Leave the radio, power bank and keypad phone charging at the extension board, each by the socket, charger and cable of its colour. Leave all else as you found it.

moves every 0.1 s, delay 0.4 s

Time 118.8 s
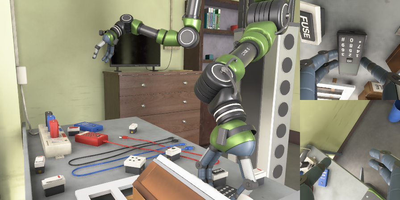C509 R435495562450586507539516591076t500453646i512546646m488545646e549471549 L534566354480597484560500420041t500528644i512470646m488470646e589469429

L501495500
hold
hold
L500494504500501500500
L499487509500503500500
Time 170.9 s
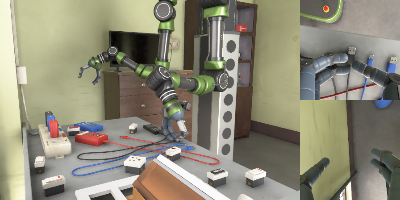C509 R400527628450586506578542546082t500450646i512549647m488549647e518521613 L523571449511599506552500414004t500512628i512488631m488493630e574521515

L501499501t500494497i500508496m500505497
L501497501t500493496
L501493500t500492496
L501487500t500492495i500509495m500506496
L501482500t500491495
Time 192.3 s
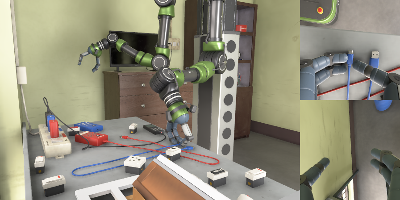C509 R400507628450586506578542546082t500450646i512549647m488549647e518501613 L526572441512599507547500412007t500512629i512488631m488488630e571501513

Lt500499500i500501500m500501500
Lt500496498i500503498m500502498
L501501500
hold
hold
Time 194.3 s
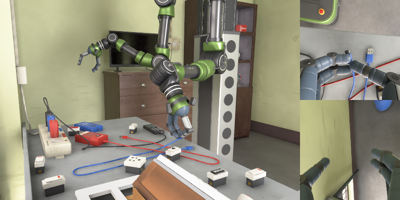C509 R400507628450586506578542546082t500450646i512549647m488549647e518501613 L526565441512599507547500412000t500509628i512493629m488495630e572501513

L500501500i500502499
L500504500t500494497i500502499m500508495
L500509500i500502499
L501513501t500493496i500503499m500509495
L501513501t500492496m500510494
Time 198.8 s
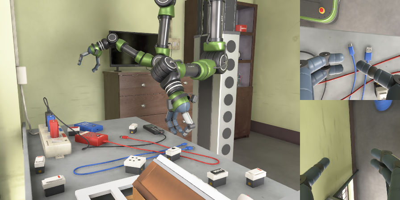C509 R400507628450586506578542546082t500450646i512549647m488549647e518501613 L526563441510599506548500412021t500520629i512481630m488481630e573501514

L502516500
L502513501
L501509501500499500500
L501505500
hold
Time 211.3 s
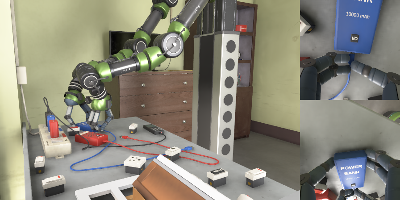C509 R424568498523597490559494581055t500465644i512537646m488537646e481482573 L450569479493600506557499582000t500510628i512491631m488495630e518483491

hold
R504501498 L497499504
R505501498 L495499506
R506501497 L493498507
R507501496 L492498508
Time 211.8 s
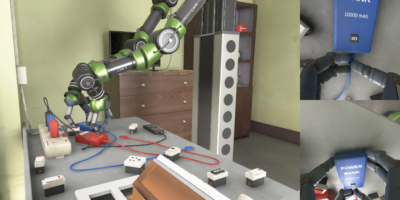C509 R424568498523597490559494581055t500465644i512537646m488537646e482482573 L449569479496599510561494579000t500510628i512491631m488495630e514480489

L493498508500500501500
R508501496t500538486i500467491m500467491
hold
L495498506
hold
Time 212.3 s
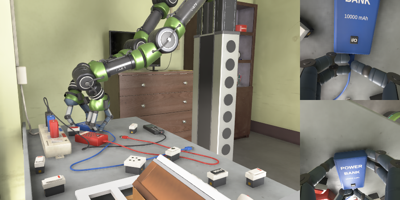C509 R424568498522597490559494581055t500465644i512537646m488537646e482482573 L449569479497599510561494579000t500510628i512491631m488495630e513479489

hold
R509501495 L494498507
R509501494 L492498508
R510501494
hold
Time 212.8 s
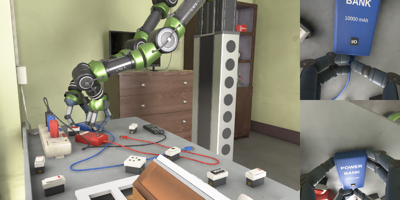C509 R424568498522597490559494580055t500465644i512537646m488537646e482482573 L448569480497599510560494580000t500510628i512491631m488495630e513479489

hold
hold
R508501495 L496498505500502501500
R505501497 L499498503
R503501499 L501499501
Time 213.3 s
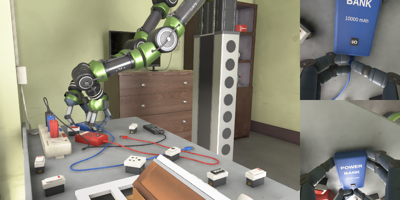C509 R424568498522597491559494580055t500465644i512537646m488537646e482482573 L448569480497599510560494580000t500510628i512491630m488495630e513479489

R502501500 L502499500500502500500
R501501501
hold
hold
hold
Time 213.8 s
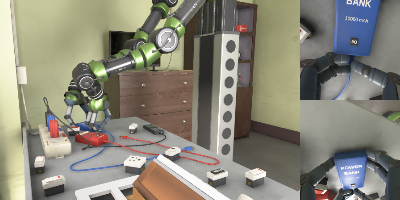C509 R424568498523597490559494580055t500465644i512537646m488537646e482482573 L448569480496599510560494580000t500510628i512491631m488495630e514480489

R501500501t500520495i500483497m500483497 Lt500485490i500512493m500512493
R501499502t500499500i500499500m500499500 Lt500501500i500501500m500501500
Rt500499500i500501500m500501500 Lt500502500i500499500m500499500
Rt500498500i500502500m500502500 Lt500503500i500497500m500497500
Rt500498500i500503500m500503500 L501496501t500504500i500495500m500495500
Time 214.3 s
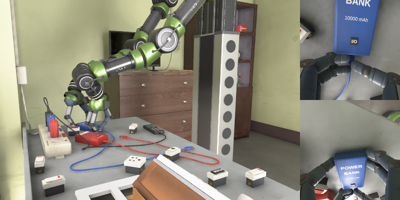C509 R424568498523597490560494580055t500465644i512537646m488537646e481482573 L448569479496599510561494579000t500510628i512491631m488495630e513479489

R501498501t500492500i500508500m500508500 L501492501t500508500i500491500m500488500
R500493501t500489501i500508500m500508500 L501484501t500505501i500491500
R500486500i500505500m500505500 L501477501t500504501i500495500
R501477500t500496501i500501500 L501475501
R502471501 L501482501
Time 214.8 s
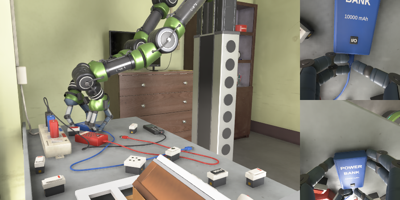C509 R424568498523597490559494580062t500462644i512540646m488540646e482482573 L448569479496599510561494579005t500513628i512489631m488492630e513479489

R501477502t500501500 L500490501
hold
R501496501500500500500
hold
hold
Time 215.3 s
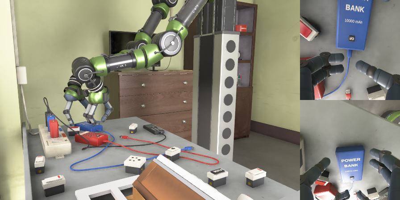C509 R424561498523597489559495580078t500452645i512547647m488547646e484484575 L448561480496599510561494579020t500519629i512482631m488482630e517483491

hold
R501503502500502500500t500499500 L502502500500501501500t500504500i500497500m500496500
R501507502500503500500 L502506500
R502513503500504501500 L501511500500502501500
R502515502500504501500 L501513500m500499500
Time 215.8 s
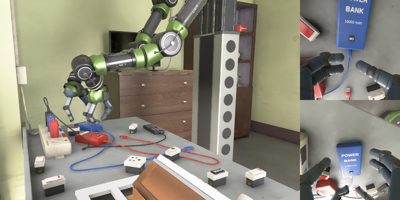C509 R424558498523597489559495580077t500452645i512547647m488547646e485485576 L448561480497599510561494579020t500519629i512482631m488482630e517483491

R502516502 L501513500
R501515501 L501511500
R501512501 L501509501
R501509501 L501508501
R501505501 L501507501
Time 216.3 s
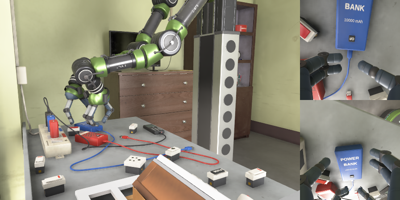C509 R424562499522597489563495578078t500452645i512547647m488547646e485485576 L448564479496599510563495577027t500523629i512479631m488479630e516482490

L501505501
hold
hold
hold
Rt500505500i500496500m500495500
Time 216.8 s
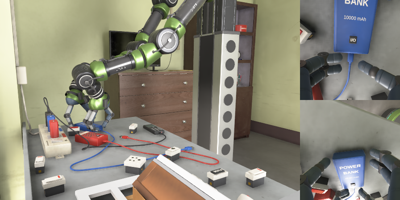C509 R425567499522597488564495577078t500452645i512547647m488547646e484484575 L448568479496599510563495577027t500523629i512479631m488479630e514480489

Rt500512500i500488500m500488500 Li500499500
Rt500512500i500488500m500488500
Rt500506500i500496500m500496500
Rt500522495i500484497m500483497
Rt500540486i500470492m500469492
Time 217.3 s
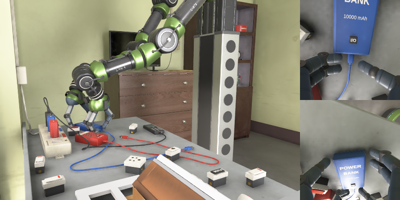C509 R424567499521597488564495577077t500452645i512546647m488546646e484484575 L448569479496599510563495577027t500523629i512479631m488479630e513479489

Rt500548477i500461487m500460487
Rt500545479i500462487m500461487
Rt500544480i500461487
Rt500542482i500462488m500462488
Rt500540484i500464489m500463489
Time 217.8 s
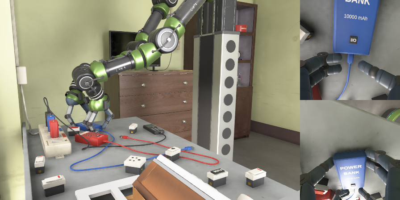C509 R424568499521597488564495577056t500464645i512537646m488537646e484484575 L448569479496599510563495577027t500523629i512478631m488479630e513479489

R501499501t500539484m500464489
R500500501t500539485i500465490
hold
R501500501
Rt500538485i500466490m500465490
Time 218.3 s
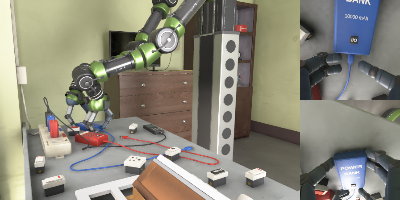C509 R424568499521597488564495577055t500465644i512537646m488537646e484484575 L448569479496599510563495577027t500523629i512478631m488479630e513479489

hold
Rt500538486
R501500501
hold
hold
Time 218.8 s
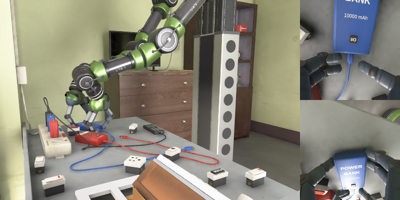C509 R424568499521597488564495577055t500465644i512537646m488537646e484484575 L448569479496599510563495577027t500523629i512478631m488479630e513479489

Lt500495500i500505500m500505500
hold
Lt500495500i500505500m500505500
Lt500495500i500505500m500505500
Lt500495500i500505500m500505500
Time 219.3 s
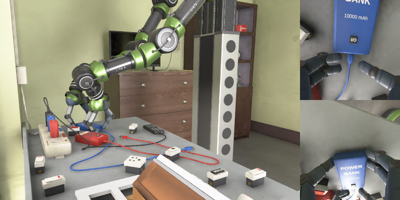C509 R424568499521597488564495577055t500465644i512537646m488537646e484484575 L448569479496599510563495577027t500523629i512478631m488479630e513479489

Lt500495500i500505500m500505500
Lt500495500i500505500m500505500
Lt500495500i500505500m500505500
Lt500495500i500505500m500505500
Lt500497500i500501500m500505500
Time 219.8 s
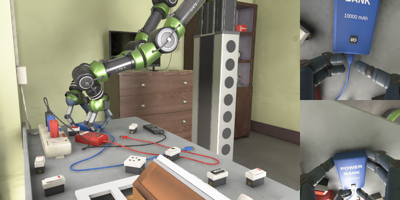C509 R424568499521597488564495577055t500465644i512537646m488537646e484484575 L448569479496599510563495577014t500516629i512484631m488485631e513479489

Lt500499500i500501499m500500499
Lt500498498i500503498m500501499
Lt500496497i500505497m500502498
Lt500495496i500506496m500503498
hold
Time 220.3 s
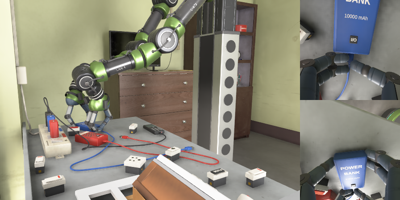C509 R424568499521597488564495577055t500465644i512537646m488537646e484484575 L448569479496599510563495577001t500509629i512490632m488493631e513479489

Lt500494496i500507496m500502499
Lt500494497
hold
hold
Lt500488491i500513493m500506497
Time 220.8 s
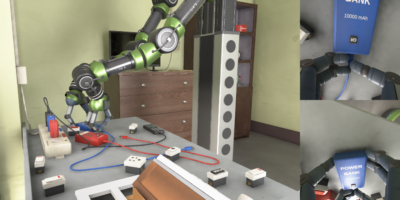C509 R424568499522597488564495577055t500465644i512537646m488537646e484484575 L448569479496599510563495577000t500508629i512489631m488495629e513479489

Lt500480482i500520487m500512491
Lt500476476i500525483m500516488
Lt500476476i500525482m500513490
Lt500476477i500526482m500512491
hold
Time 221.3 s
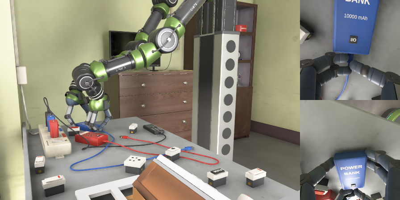C509 R424568499521597488564495577055t500465644i512537646m488537646e484484575 L448569479496599510563495577000t500508629i512489631m488497628e513479489

Li500527482m500511491
hold
hold
R503500499 L499499502500501500500
R505500498 L497499504
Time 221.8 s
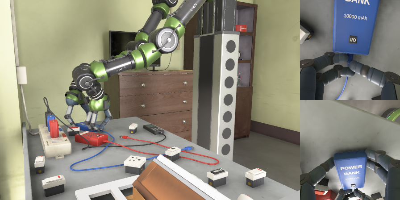C509 R424568499522597488564495577055t500465644i512537646m488537646e484484575 L448569479496599510563495577000t500507628i512488631m488503626e514480489

R507500496 L495499505500502500500
R508500495 L494499507
L494498507
Rt500539485i500467491m500466491 L493498507501501501500t500475476m500511491
R508500495
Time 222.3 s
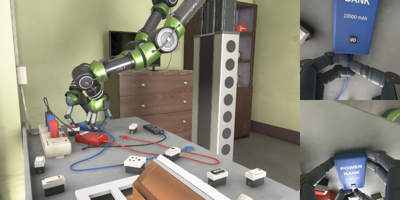C509 R424568499521597489564495577055t500465644i512537646m488537646e484484575 L448569479496599510564495577000t500507628i512488631m488503626e513479489

hold
hold
R509500494 L493499507
R510500493 L492499508500502501500
hold
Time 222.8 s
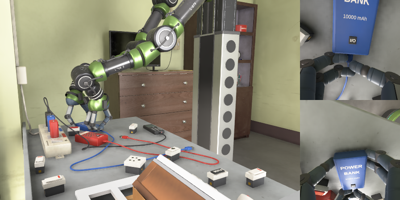C509 R424568499520597489564495577055t500465644i512537646m488537646e484484574 L448569480497599510564495576000t500507628i512488631m488503626e512478489

R510500493
hold
hold
hold
hold
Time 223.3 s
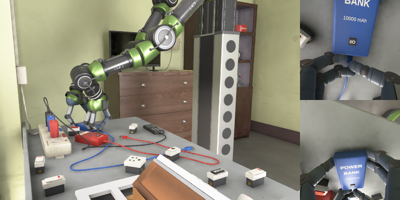C509 R424568499520597489564495576055t500465644i512537646m488537646e484484574 L447569480496599510565495576000t500507627i512487632m488503626e511477489

R507500495 L497499505501503500500
R505500498 L499499502
R502500500 L501499499501504500500
R500500502 L502499498500504500500
hold
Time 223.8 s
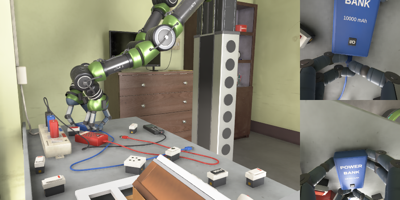C509 R425568499520597489564495576055t500465644i512537646m488537646e484484574 L447569480496599510565495576000t500506627i512487632m488503625e511477489

R500500502 L503499499
L503499499
hold
hold
Rt500521495i500482497m500482497 Lt500486490i500516492m500506496
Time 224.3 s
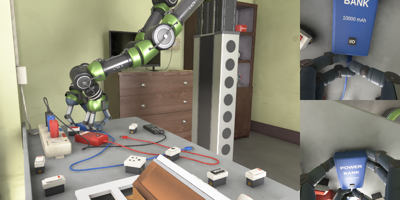C509 R424568499521597488564495576055t500465644i512537646m488537646e484484575 L447569479496599511567495574000t500506627i512487632m488504626e510476488

R501499501t500499500i500499500m500499500 L502499500t500499500i500501500m500501500
Rt500499500i500501500m500501500 Lt500502500i500499500m500499500
R501499500t500498500i500503500m500503500 Lt500503500i500497500m500497500
Rt500498500i500504500m500504500 L501496501t500504499i500495500m500497499
R501498500t500492500i500508500m500508500 L501492501499500501500t500508501i500491500m500487501
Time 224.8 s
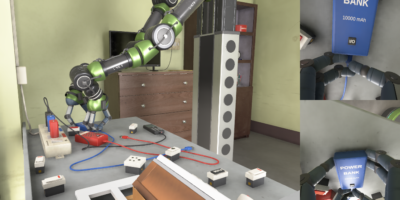C509 R424568499521597488565495576056t500465644i512538646m488537646e484484575 L447569479496599510567495574000t500506627i512487632m488503626e510476488

R501494501t500489501i500509500m500508500 L501486501498498505500t500509501i500490499m500484503
R501489501i500505500m500505500 L502481501496495510500t500507502i500493499m500485504
R501482501t500496501i500501500 L504477502495494513500t500504501i500499499
R501474501 L504477502494493514500i500504500m500495502
R501471501 L503482502495494511500i500505500
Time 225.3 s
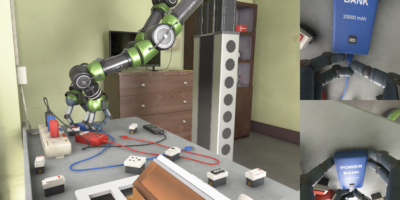C509 R424568499521597488564495577066t500460644i512543647m488542647e484484575 L447569479496599510568495573004t500511627i512483632m488498626e511477488

R500473501t500501500 L502489501497496507500
R500481501 Lm500499500
R501489501
R501495500
hold
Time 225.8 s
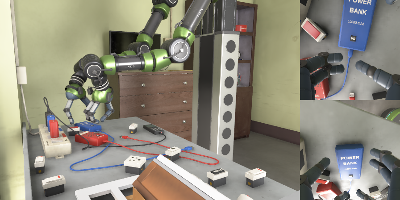C509 R425560499521597488564496577079t500451645i512547647m488547647e486486577 L447560479480598502561511578020t500519629i512480631m488483630e528490495

L501499501
hold
R501499502 L501499501t500502500i500498500m500498500
R499499507500500502500 L506496498499498502500
R498498516499500504500 L512492494498494504500
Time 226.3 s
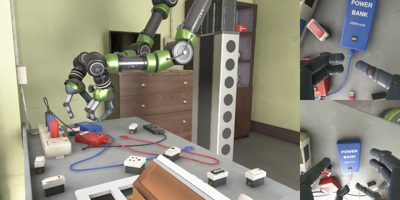C509 R424555499521597488564495577078t500452645i512547647m488547647e487487577 L447559479477597501560513579019t500519629i512482631m488482631e530491496

R496495530498501510500 L525484487497488508500
R495493545497501516500 L536477480496483511500t500501500
R493492560495502523500 L548469473496478514500
R492491569493502528500 L553465470496475516500
R491491575492503531500 L553465470497474515500
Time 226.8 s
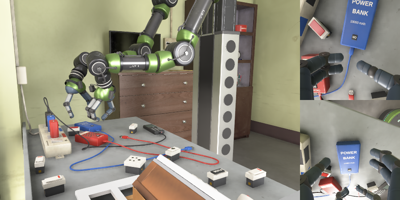C509 R424555501520597488564497577078t500452645i512547647m488547647e488488579 L449558478475597500557515580023t500520629i512480631m488480631e533492496

R490491577492503532500 L547469472499477513500
R490491577494503531500 L536476478500482510500
R488492577496503528500 L525484485500488507500
R488492577500503522500 L514491492
R487492577503504517500 L506496497499497502500
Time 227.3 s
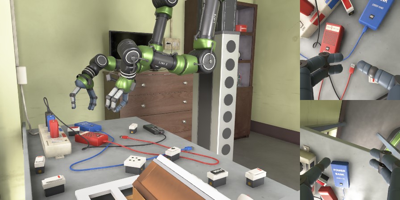C509 R420552524487597480562524575078t500452645i512547647m488547647e508499600 L467546467459590484526528592024t500521629i512480631m488480631e558500504

R487491576506504510500 L502498499
R486491575509503504500
R486490574512503499500
R486490574514503496500
R486490575514504494500
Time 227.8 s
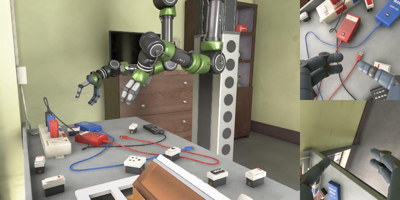C509 R414548557452585476551549571078t500452645i512547647m488547647e529501614 L477539460454586477507529595024t500521629i512480631m488480631e568501510

R486490575513504494500
R487490575511503496500
R488490574509503499500
R489491569507502502500
R490492561506502503500
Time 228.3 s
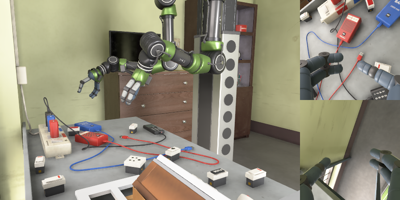C509 R407544589451587492554538575078t500452645i512547647m488547647e530501612 L477539460454585476506530595024t500521629i512480631m488480631e568501510

R492494546504501504500
R495496531
R498497517
R500498508501500501500
R501499502
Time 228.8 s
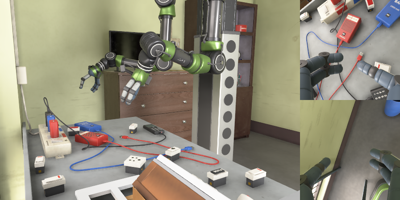C509 R402541617452588503557528577078t500452645i512547647m488547647e522501612 L477539460454585476506530595024t500521629i512480631m488480631e568501510

hold
hold
hold
hold
L501500500
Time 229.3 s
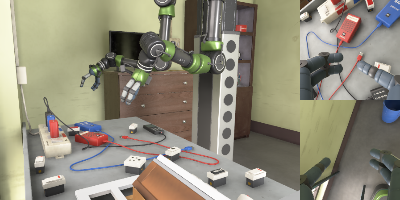C509 R400539628449586506556527578078t500452645i512547647m488547647e520501613 L477539460454585476506530595024t500521629i512480631m488480631e568501510

R501500499 L501500499
hold
hold
hold
R501498500
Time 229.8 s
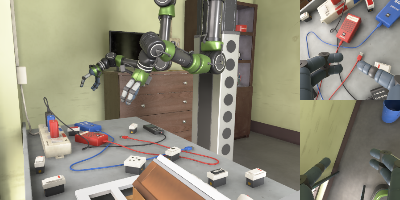C509 R400539628449586506556527578078t500452645i512547647m488547647e520501613 L477539460454585476506530595024t500521629i512480631m488480631e568501510

R501494500e500495500 L501495500e499495499
R501485500e500486500 L501486500e499486499
R501476500e500478500 L501476500e499478499
R501471500e500474500 L501471500e499474499
R501470500e499473500 L501470501e499473499
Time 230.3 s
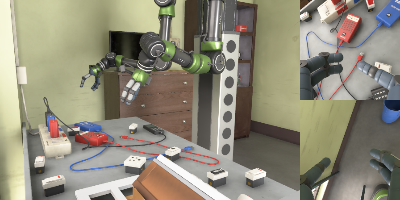C509 R400539627449586506556527578078t500452645i512547647m488547647e521501613 L477539460454585476506530595024t500521629i512480631m488480631e568501510

R501473500e500473500 L500474501e499473500
R501481500e500478500 L500481500e500478500
L501491500
hold
hold
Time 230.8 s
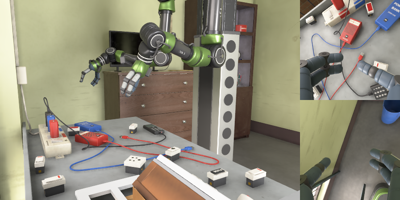C509 R400530627449586506556527578078t500452645i512547647m488547647e521493613 L477530460454585476506530595024t500521629i512480631m488480631e568493510

hold
L501505500501502498500
L500514500502504495500
L500529499504507490500
L499544499507510485500
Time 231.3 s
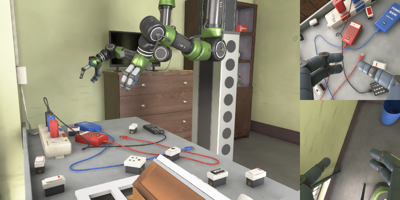C509 R400526627449586506556527578078t500452645i512547647m488547647e521488613 L477526460454585476506530595024t500521629i512480631m488480631e568488510

L499558498510513480500
L498565498511515478500
L499562498511514480500
L500554499510512483500
R501499501 L501538500507508488500
